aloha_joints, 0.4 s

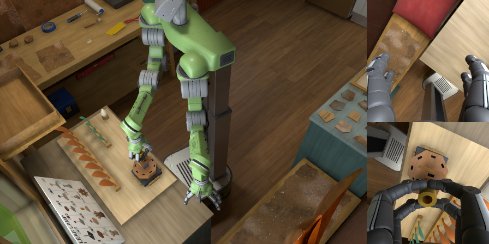R joints -52 4 84 15 47 -130 63, 384 185 202, 0 0 -100, 82 57 0, 0, tips 19 -8 130, 18 6 130, -18 7 131, -18 -7 130. L joints 65 -43 87 72 133 130 -153, 237 536 189, 9 19 -98, 77 -64 -5, 126, tips 18 74 147, 18 -74 147, -18 -74 147, -18 74 147. Torso joints 821. Base. Camera 502 1039 1540, -23 -56 -80, -88 46 -6
[1.139, -0.749, 1.511, 1.254, 2.318, 2.275, -2.663, 1.00, 0.018, 0.074, 0.147, 0.018, -0.074, 0.147, -0.018, -0.074, 0.147, -0.018, 0.074, 0.147, -0.899, 0.071, 1.467, 0.264, 0.816, -2.262, 1.103, 0.00, 0.019, -0.008, 0.130, 0.018, 0.006, 0.130, -0.018, 0.007, 0.131, -0.018, -0.007, 0.130, 0.821, 0.000, 0.000, 0.000]

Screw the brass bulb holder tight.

[1.140, -0.752, 1.513, 1.255, 2.318, 2.275, -2.664, 1.00, 0.018, 0.074, 0.147, 0.018, -0.074, 0.147, -0.018, -0.074, 0.147, -0.018, 0.074, 0.147, -0.901, 0.086, 1.575, 0.074, 0.746, -2.155, 1.925, 0.00, 0.019, -0.003, 0.128, 0.018, -0.002, 0.125, -0.018, -0.002, 0.126, -0.018, 0.001, 0.126, 0.821, 0.000, 0.000, 0.000]
